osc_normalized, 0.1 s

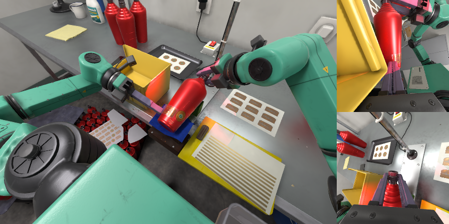R 471 157 115, 38 61 -69, 11 -77 -62, 28. L 289 208 93, 13 -93 -34, -23 -36 90, 1. Camera 111 45 414, 48 34 -81, 58 -81 0

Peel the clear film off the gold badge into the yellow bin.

[0.000, 0.000, 0.000, 0.000, 0.000, 0.000, 1.00, -0.001, -0.002, 0.010, 0.089, -0.005, 0.014, 1.00]
